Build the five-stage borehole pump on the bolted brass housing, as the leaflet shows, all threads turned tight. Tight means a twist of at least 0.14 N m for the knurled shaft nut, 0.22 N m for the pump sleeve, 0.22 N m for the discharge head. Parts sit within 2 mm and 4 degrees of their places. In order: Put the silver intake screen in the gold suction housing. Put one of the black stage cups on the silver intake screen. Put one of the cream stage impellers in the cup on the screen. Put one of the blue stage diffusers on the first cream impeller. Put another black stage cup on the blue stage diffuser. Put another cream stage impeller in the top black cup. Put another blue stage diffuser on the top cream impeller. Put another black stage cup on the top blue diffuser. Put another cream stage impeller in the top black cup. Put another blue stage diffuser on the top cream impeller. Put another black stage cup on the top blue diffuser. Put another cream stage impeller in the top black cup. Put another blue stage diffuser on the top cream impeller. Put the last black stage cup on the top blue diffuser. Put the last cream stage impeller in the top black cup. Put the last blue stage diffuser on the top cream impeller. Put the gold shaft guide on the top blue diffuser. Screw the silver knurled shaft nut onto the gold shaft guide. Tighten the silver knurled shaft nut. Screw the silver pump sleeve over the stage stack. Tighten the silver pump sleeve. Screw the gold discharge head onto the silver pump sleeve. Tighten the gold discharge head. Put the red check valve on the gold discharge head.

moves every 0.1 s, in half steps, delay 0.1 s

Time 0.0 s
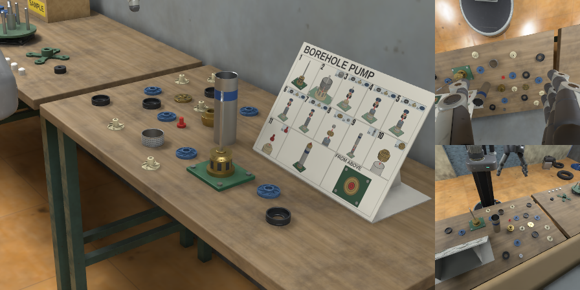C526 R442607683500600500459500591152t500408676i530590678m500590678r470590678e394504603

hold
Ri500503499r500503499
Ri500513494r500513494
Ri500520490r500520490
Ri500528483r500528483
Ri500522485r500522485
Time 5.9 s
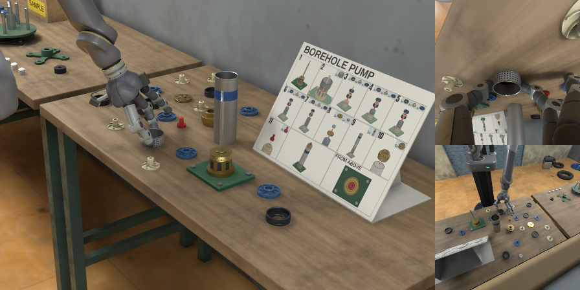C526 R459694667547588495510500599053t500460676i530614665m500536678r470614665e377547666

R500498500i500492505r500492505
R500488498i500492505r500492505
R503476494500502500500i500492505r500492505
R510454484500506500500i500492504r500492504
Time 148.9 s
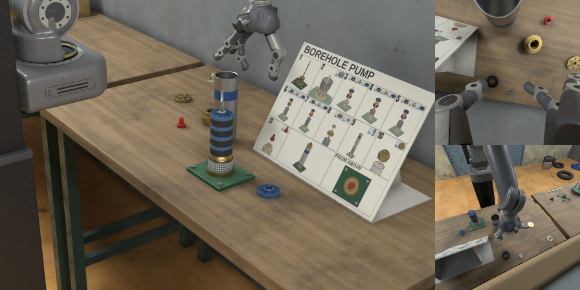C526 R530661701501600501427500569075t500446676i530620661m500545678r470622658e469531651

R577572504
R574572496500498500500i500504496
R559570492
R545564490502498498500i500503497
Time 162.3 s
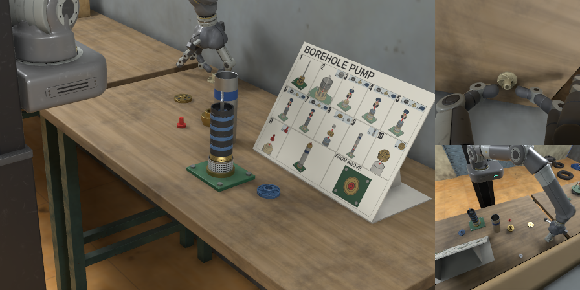C526 R499695782513598515425500566029t500472658i530625657m500525660r470625657e452577695

R500510500t500503499m500495500
Rt500503500m500495500
Rt500504500m500495500
Rt500504500m500495500
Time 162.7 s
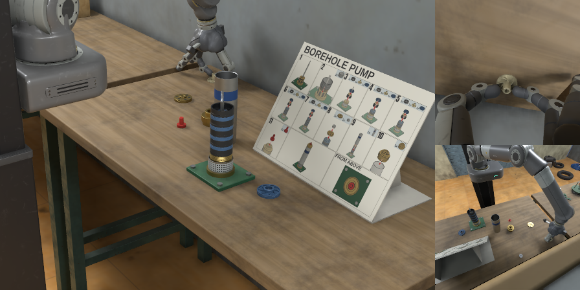C526 R499697782513598515425500566020t500475658i530625657m500519660r470625657e452579695

Rt500504500m500495500
Rt500504500m500495500
R500500500t500504500m500495500
Rt500500499m500499499
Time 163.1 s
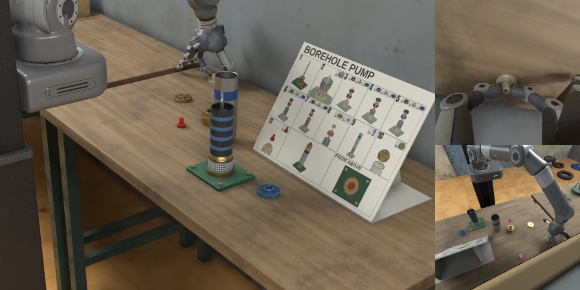C526 R499697782513598515425500566012t500479658i530625657m500514660r470625657e452579695

Rt500501498i500497502m500496497r500497502
R500500498t500502497i500493506m500495496r500493506
R501488496t500503498i500493506m500495497r500493506
R501474490500502498500t500504499i500492506m500495498r500492506
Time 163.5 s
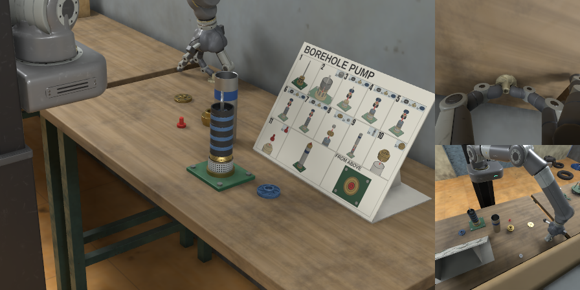C526 R499697782513598515425500566010t500479657i530621660m500513659r470620661e452579695

R502456471500506500500i500492506r500492506
R501444449500508500500i500492506r500492506
R504438429500510500500i500492505m500494498r500492505
R501442417498512502500i500492505r500492505
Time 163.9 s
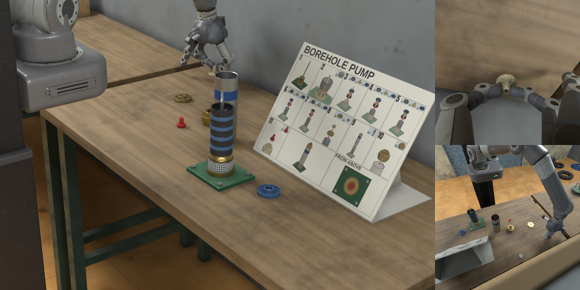C526 R499686774515598515428500569010t500480657i530612667m500513660r470611668e452566692

R500446411498514502500i500492505r500492505
R500448409498516502500i500492505m500494497r500492505
R500450409498518502500
R499452407498522500500
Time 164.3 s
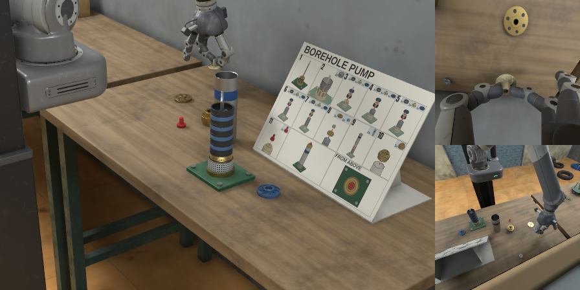C526 R499674754515598514436499577010t500480658i530602673m500513660r470601674e450545682

R499454405496524501500e470436458
R497456407496524503500e470440458
R499458407498526502500
R499458405498528500500
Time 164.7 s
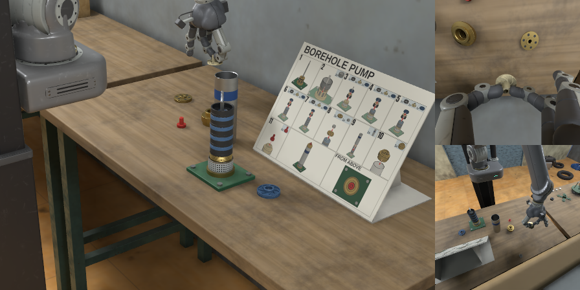C526 R499664733517598511451499587010t500480658i530600675m500513660r470599675e445529671

R499460403498530500500
R499462405498532502500
R503462405498534502500
R503464403498534500500
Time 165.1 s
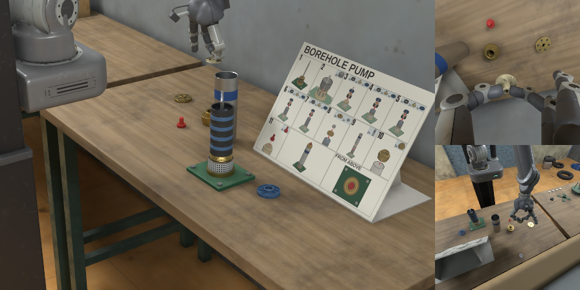C526 R499655712519598507473499596010t500480658i530599675m500513660r470599675e439518660

R503466403498536500500
R503468403498536500500
R505470402496536501500
R507470402496534501500
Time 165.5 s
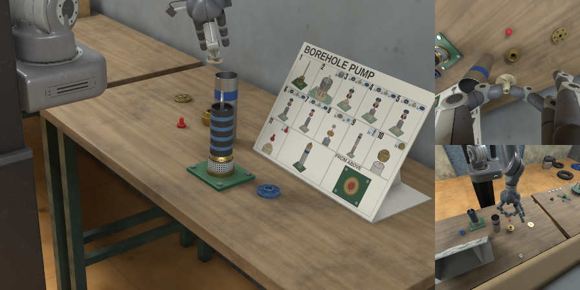C526 R500648690520598501499499600010t500480658i530599675m500513660r470599675e433510648

R506474400498534500500
R508476398498534500500
R508478400498532500500
R508482400498530500500
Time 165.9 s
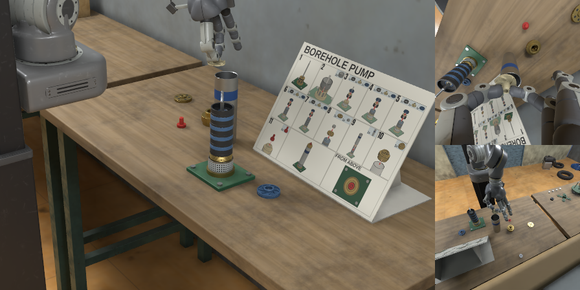C526 R501642667519598496525499597010t500480658i530599675m500513660r470599675e429504636

R508484398498526500500
R510486398498524498500
R510490398498522498500
R508494400498520500500
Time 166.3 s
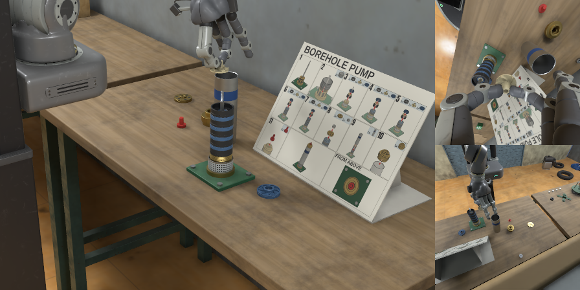C526 R503639645518598492544499590010t500480658i530599675m500513660r470599675e426501625

R508496410498514500500
R506498425498510498500
R503502449498508498500
R502504469498506500500
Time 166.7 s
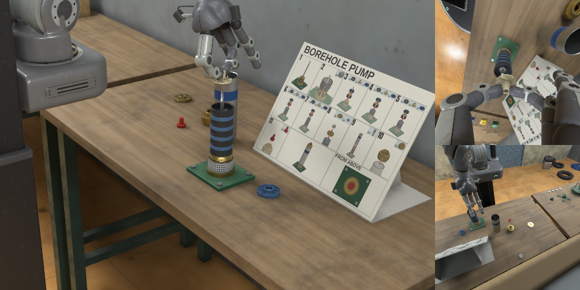C526 R504638626518598490553499585010t500480658i530599675m500513660r470599675e424500618

R502502488
hold
R500500500498500500500
hold
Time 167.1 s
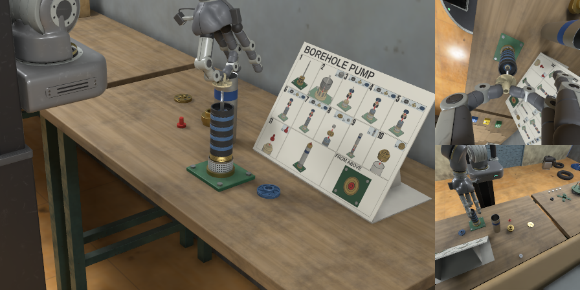C526 R504639623517598489555500584010t500480658i530599675m500513660r470599675e425500618

hold
hold
R500502502502496498500
R500506502502492498500
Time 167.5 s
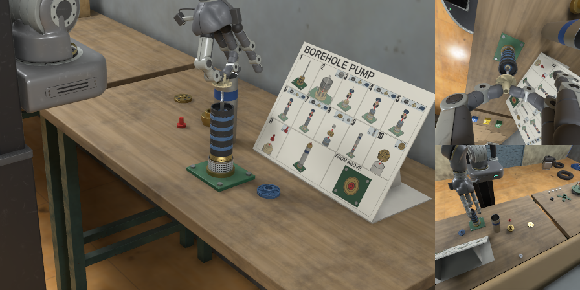C526 R505639623518598489554500584010t500480658i530599675m500513660r470599675e425500618

R500510502502486500500
R500514502502484500500
R500518502502490498500
R500524500502496500500
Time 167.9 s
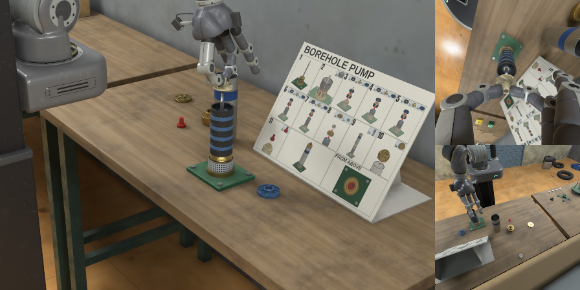C526 R505641624519598492546498589010t500480658i530599675m500513660r470599675e426500619

R500526500
R500526500
R500526500
R500526500
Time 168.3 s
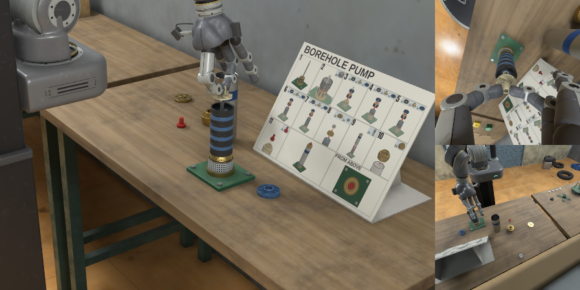C526 R505647624519598493545498589010t500480658i530599675m500513660r470599675e430502623

R500526500e520510526
R500526500
R498524500m500493496r500501499
R500520498
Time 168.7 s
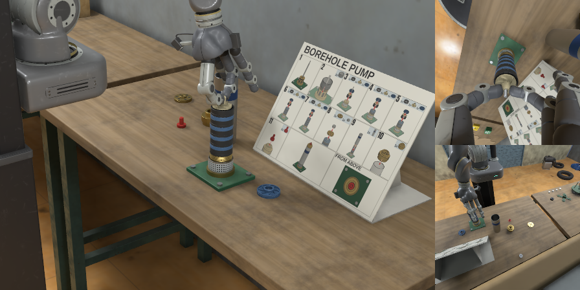C526 R505653624519598493545498589010t500480658i530599675m500513660r470599675e435504628

R500512500
Rr500498501
hold
hold
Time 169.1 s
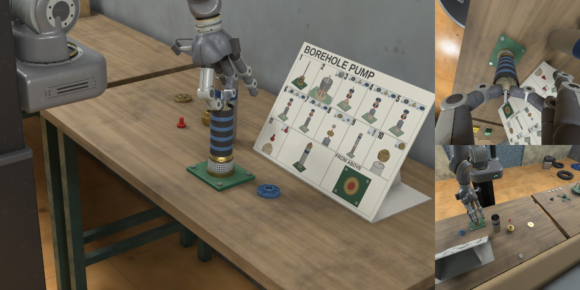C526 R505655624519598493545498589009t500480658i530599675m500512660r470599675e437505629

hold
R500498500t500501499m500497498
R500496500498500500500t500500501m500499500r500501500
R500496500496500501500t500498500m500501500
R500496500t500497500m500503500
